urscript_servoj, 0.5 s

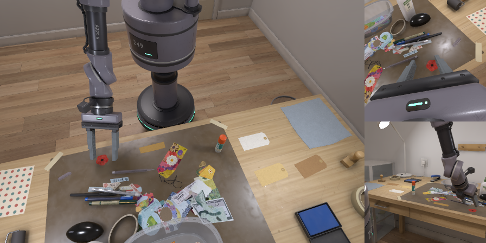R joints -13 60 97 146 24 10, 649 187 41, 60 31 -74, 45 -89 0, 60. Torso joints 116. Camera 777 525 668, -50 -24 -83, -49 87 4
servoj([-0.2271, 1.0425, 1.6937, 2.5546, 0.4184, 0.1741])
rq_move(116)
set_torso([0.116])

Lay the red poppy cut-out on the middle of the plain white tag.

servoj([-0.2038, 1.0716, 1.6661, 2.5705, 0.4183, 0.1552])
